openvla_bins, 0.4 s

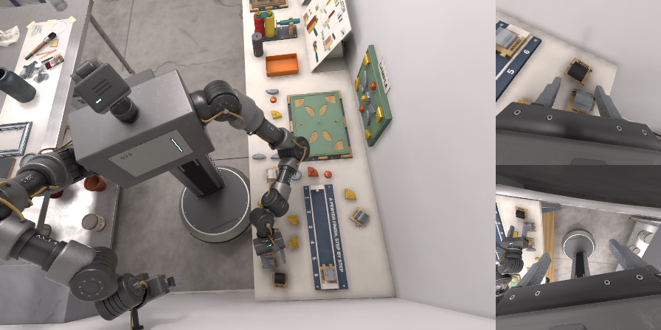R -251 355 795, 11 36 93, -92 40 -4, 110. L 105 382 1104, 27 88 39, -96 29 1, 64. Base. Camera 1247, -11 -36 -93

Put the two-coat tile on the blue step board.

128 128 128 128 128 128 255 115 129 140 131 135 149 148 128 128 128
